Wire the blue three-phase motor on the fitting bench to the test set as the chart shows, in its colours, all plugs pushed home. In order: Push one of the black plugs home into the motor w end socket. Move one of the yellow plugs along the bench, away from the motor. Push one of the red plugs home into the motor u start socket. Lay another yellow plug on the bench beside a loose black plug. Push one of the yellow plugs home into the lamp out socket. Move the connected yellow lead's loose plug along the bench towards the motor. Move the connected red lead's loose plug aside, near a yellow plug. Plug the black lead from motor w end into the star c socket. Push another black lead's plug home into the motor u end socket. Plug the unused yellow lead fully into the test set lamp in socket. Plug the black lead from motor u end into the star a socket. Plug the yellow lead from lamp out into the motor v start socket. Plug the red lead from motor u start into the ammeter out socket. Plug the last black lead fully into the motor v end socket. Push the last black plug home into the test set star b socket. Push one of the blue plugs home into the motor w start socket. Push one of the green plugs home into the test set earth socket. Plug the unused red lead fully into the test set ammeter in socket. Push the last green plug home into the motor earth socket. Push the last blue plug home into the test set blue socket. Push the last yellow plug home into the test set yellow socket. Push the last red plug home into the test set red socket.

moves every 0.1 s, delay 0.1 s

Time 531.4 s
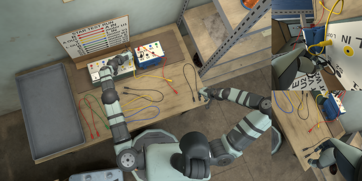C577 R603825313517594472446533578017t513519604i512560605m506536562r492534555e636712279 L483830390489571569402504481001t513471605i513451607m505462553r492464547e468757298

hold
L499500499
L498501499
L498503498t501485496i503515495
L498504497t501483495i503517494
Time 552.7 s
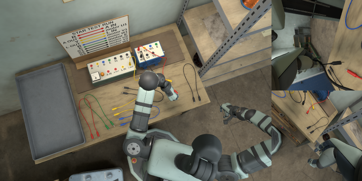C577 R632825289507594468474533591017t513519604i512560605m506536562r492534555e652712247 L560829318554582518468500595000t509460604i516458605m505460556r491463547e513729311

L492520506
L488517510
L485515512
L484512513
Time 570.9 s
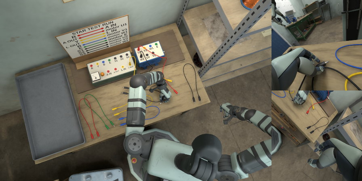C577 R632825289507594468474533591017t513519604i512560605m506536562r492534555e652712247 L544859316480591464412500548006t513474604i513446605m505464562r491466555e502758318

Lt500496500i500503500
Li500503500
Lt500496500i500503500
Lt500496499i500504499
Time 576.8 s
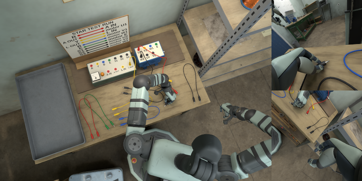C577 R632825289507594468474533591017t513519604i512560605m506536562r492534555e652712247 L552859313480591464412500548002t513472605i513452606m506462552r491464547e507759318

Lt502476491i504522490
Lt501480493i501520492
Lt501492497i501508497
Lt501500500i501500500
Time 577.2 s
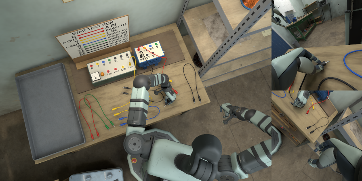C577 R632825289507594468474533591017t513519604i512560605m506536562r492534555e652712247 L552859312480591464412500548002t512471605i515452606m506462552r491464547e507759318

Lt500501500i500499500
Li500499500
Lt499501500
Lt499502500i500498500
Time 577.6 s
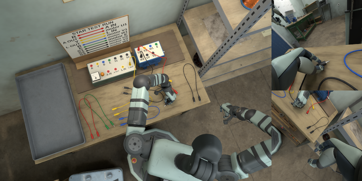C577 R632825289507594468474533591017t513519604i512560605m506536562r492534555e652712247 L552859313480591464412500548004t513473605i515450607m506462552r491464547e507759318

Lt500506499i500494499m500501502r500501502
Lt500509499i499490498m500501505r500502505
Lt500510499i498494499r500502506
L498500499m500500505r500501505
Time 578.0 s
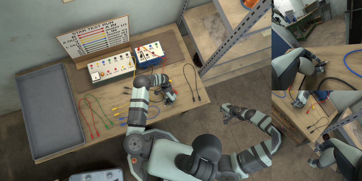C577 R632825289507594468474533591017t513519604i512560605m506536562r492534555e652712247 L552859312480591464412500548013t513478604i515443605m506463556r491465550e507759318

Lm499500505r500501504
Lt499502500i499500500m499501505
Lt500497500i500502499
Lt500491499i500508498m500500499r500499499
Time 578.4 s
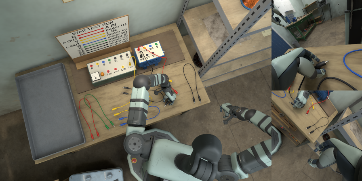C577 R632825289507594468474533591017t513519604i512560605m506536562r492534555e652712247 L552859312480591464412500548018t513483604i513442605m505464562r491467555e506759318

Lt501489499i501510498m500500497r500500497
Lt501489498i501509498
Lt500490498i501508498m500500497r500500498
Lt499505502i499492502m500500502r500500503
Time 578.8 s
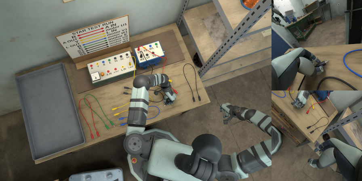C577 R632825289507594468474533591017t513519604i512560605m506536562r492534555e652712247 L552859312480591464412500548003t514473603i514451603m505464559r491466552e506759318

L500499499498501501500t499507502i499490502
L500499500494502503500t499508502i498489502m500501503
L501499501490503506500i499497501m500500502
L501499502487504508500i500501500
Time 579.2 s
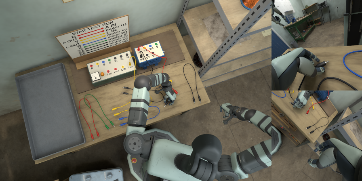C577 R632825289507594468474533591017t513519604i512560605m506536562r492534555e652712247 L552859313476588459413500550014t513479605i512441606m505464561r491466555e508761317

L502498501487504508500t500500499m500499501
L501498501488503508500t500498499
L500499500490503506500
L500499499492502504500
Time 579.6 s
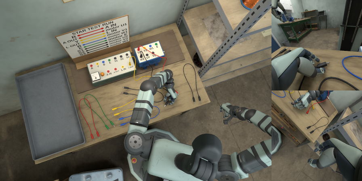C577 R632825289507594468474533591017t513519604i512560605m506536562r492534555e652712247 L552858313463575445416499554014t512479604i513443605m505464562r491466556e515771314

hold
L499499499499501501500
hold
hold
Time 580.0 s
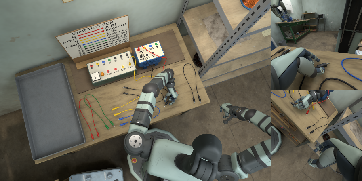C577 R632825289507594468474533591017t513519604i512560605m506536562r492534555e652712247 L553858313460570441417500556013t512479604i513443605m505464562r491466556e519777312

hold
L499501499500502500500
L499503499500505500500
L499504498500505500500
L499504498
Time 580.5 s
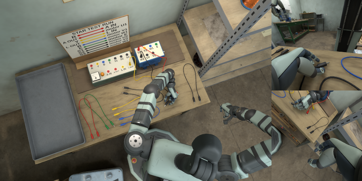C577 R632825289507594468474533591017t513519604i512560605m506536562r492534555e652712247 L552859313458570443419500559013t512479604i513443605m505464562r491466556e521779311

hold
hold
hold
Lt499498500i500503500
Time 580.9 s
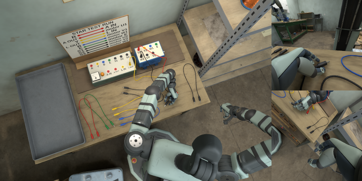C577 R632825289507594468474533591017t513519604i512560605m506536562r492534555e652712247 L553859314457570444421500561013t514479604i513443605m505464562r491466556e522781310

Lt499496500i500505500
hold
L498502499t499496500i500506500
Lt499496500i500506500
Lt499496500i500507499
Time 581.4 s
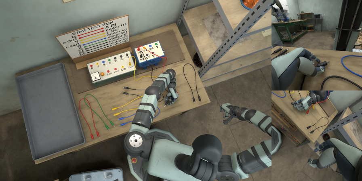C577 R632825289507594468474533591017t513519604i512560605m506536562r492534555e652712247 L553859313457570443421500561008t514475604i514446606m505463563r491466556e522781309

L497502499t499496500i500509499
Lt499495500i500509499
Lt499497499i500505498
Lt500490496i502511495m500500498r500500498
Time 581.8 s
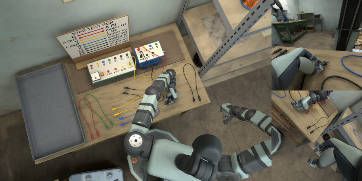C577 R632825289507594468474533591017t513519604i512560605m506536562r492534555e652712247 L553859314457570443421500561003t514473605i513451607m505463563r491466556e522781309

Lt500483493i503518491m500500497
Lt501480492i504519491r500500497
Li502518492m500500497
Lt500481493m500500497r500500498
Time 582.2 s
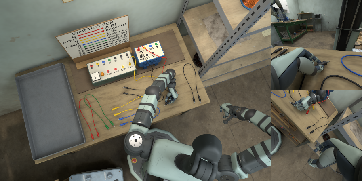C577 R632825289507594468474533591017t513519604i512560605m506536562r492534555e652712247 L553860314456570443421500561001t514472604i513453605m505463560r491466553e522781309

Lr500500498
Lt500482493m500500497r500500498
hold
Li500519491m500500498r500499498
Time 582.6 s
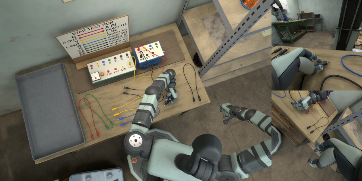C577 R632825289507594468474533591017t513519604i512560605m506536562r492534555e652712247 L553860314457570444421499561001t515471604i517452605m505463556r491466551e522781309

L498500498500500499500m500500498r500499498
hold
Lt501482493m500499498r500499498
L499495497501500500500
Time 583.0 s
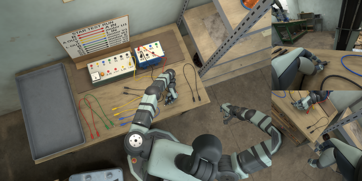C577 R632825289507594468474533591017t513519604i512560605m506536562r492534555e652712247 L553860314457570444421500561001t515471604i515452605m505463554r491465549e522781310

L499484496502499499500
L500471495504498498500t502485494i501516493r500499499
L500460494508497497500t502491497i500510496
L499454493511496497500i500509497
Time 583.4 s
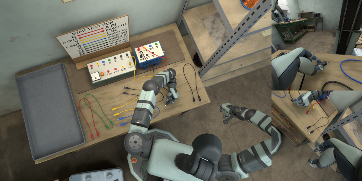C577 R632825289507594468474533591017t513519604i512560605m506536562r492534555e652712247 L553851312459574446420498559002t514472604i514452605m505462553r491464547e519770314

L497448494512496497500t501489496i501511496
L495446495512496496500t501486495i502513495
L492446500512495496500t501485495i502515494e471442491
L488448505512495496500t501483494i503517493e469449487
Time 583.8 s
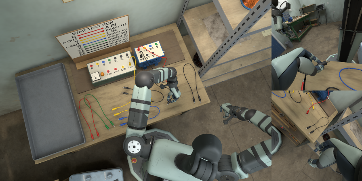C577 R632825289507594468474533591017t513519604i512560605m506536562r492534555e652712246 L552829311467585459415492553002t514472604i514452605m505462553r491464547e509740316

L483451511512496496500t502482493i504519492e469455483
L479454517513496496500
L474458523513495496500
L471463526513495496500
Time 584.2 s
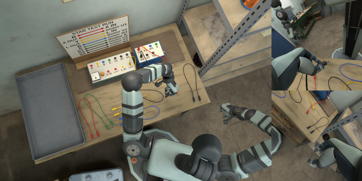C577 R632825289507594468474533591017t513519604i512560605m506536562r492534555e652712247 L545808318475593475411488545002t514471604i513452605m505462553r491464547e495718308

L470469529512495497500
L469472532512495497500
L468477534513496496500t501485494i503516493
L466480535513496496500t500491497i502510496
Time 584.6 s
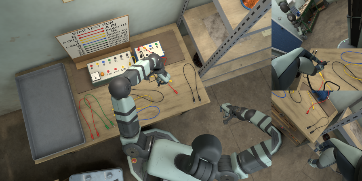C577 R631825289507594468474533591017t513519604i512560605m506536562r492534555e652712247 L532795332482598492407486535002t514471604i513452605m505462553r491464547e483708299

L466483535513495497500t500493498i501508497
L466486537513495497500t500492498
L466489538513496496500
L466492538513496496500
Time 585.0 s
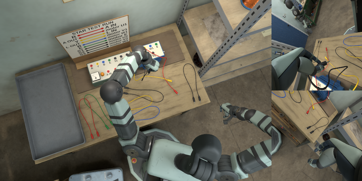C577 R631825289507594468474533591017t513519604i512560605m506536562r492534555e652712247 L517789349488599510404486526003t514473604i513452605m505462553r491464547e475706294

L465495539513495496500
L466498538513495497500
L466501538514495497500
L467504538514495496500
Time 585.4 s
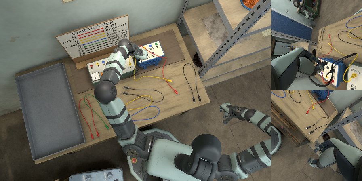C577 R631825289507594468474533591017t513519604i512560605m506536562r492534555e652712247 L503787367492596528402487516003t514472604i513452605m505462553r491464547e469710295

L467510538513495496500
L469516536513495496500
L474526531514495496500t501489497i502510497
L479536524514495496500t501487496i502512496
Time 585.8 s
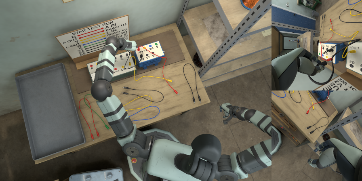C577 R631825289507594468474533591017t513519604i512560605m506536562r492534555e652712247 L489793384495589546401491506003t514472604i513452605m505462553r491464547e463720299

L487545514514495496500t501485495i503514495e485537508
L494550505513495496500t501484494i503516493e485537505
L499548500512495496500t501482493i503518492
L501542497511496496500i501519491
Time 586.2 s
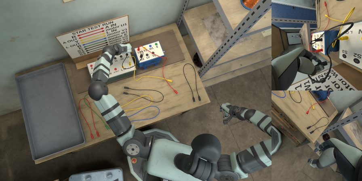C577 R631825289507594468474533591017t513519604i512560605m506536562r492534555e652712246 L483813391495578562400496498002t514471604i516452606m505462553r491464547e456735302

L502532497508498497500t503482492
L502523497505499499500t503481492i503518492
L502511498503499500500t502487496i501512495
Lt501493498i499508497
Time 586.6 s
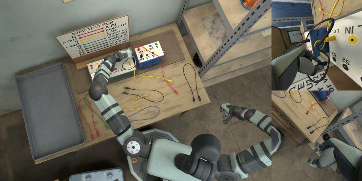C577 R631825289507594468474533591017t513519604i512560605m506536562r492534555e652712246 L483826391495572569400499494001t514471604i516453606m505462553r491464547e455746304

hold
Li501508497
Lt501491497
hold
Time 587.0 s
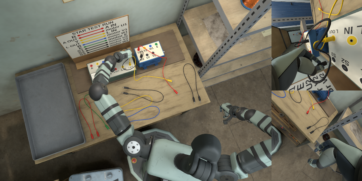C577 R631825289507594468474533591017t513519604i512560605m506536562r492534555e652712247 L484826391495571570400500494003t514472604i513452605m505462553r491464547e455747304

hold
hold
hold
L501498499
L502498499
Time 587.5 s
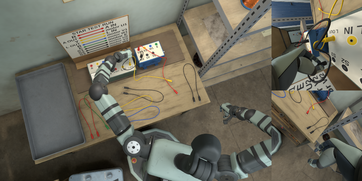C577 R631825289507594468474533591017t513519604i512560605m506536562r492534555e652712247 L484826391495571570400500494002t514472604i513452605m505462553r491464547e455747304

hold
hold
L500499498
L500502497
L499506497
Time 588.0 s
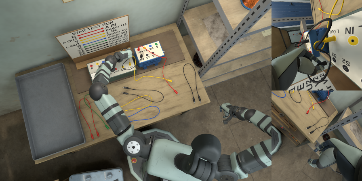C577 R631825289507594468474533591017t513519604i512560605m506536562r492534555e652712247 L484826391495571570400500494002t514472604i513452605m505462553r491464547e455746304

L499507498
L500506498
L501505498
L501503499
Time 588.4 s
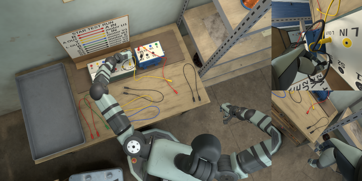C577 R631825289507594468474533591017t513519604i512560605m506536562r492534555e652712247 L484829390495571570400500494002t514472604i513452605m505462553r491464547e455748304

L500502499
L500502498
hold
Lt501490497i502510496
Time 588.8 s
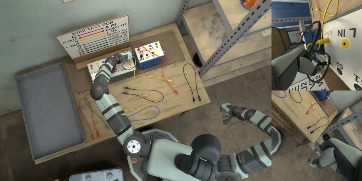C577 R631825289507594468474533591017t513519604i512560605m506536562r492534555e652712247 L484831390495571570400500494002t514472604i513452605m505462553r491464547e455750305

Lt500492498i501508497
hold
hold
Lt501491497
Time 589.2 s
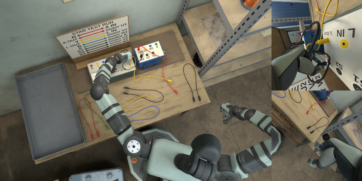C577 R631825289507594468474533591017t513519604i512560605m506536562r492534555e652712247 L484831390495571570400500494003t513472604i513452605m505462553r491464547e455750305

hold
L499501498
L498502498
Li502510497
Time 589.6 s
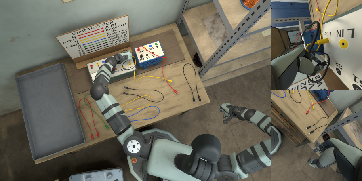C577 R631825289507594468474533591017t513519604i512560605m506536562r492534555e652712247 L483831390495571570400500494002t513472604i513452605m505462553r491464547e455750305

L499501498t500489497i502512496
Lt501487496i503514495
Lt501485495i503516493
Lt502483494i503518492
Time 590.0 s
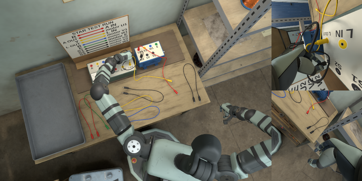C577 R631825289507594468474533591017t513519604i512560605m506536562r492534555e652712247 L483831390496571570400500494002t513471604i514452606m505462553r491464547e455750305

Lt502482493i502520491
hold
hold
L499502499
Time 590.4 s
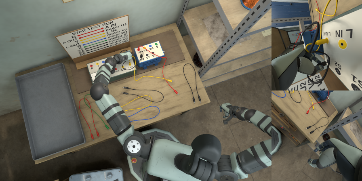C577 R631825289507594468474533591017t513519604i512560605m506536562r492534555e652712247 L483831390496571570400500494001t513471604i513453605m505462553r491464547e455750305

L499504499
hold
L500503498
L500502499
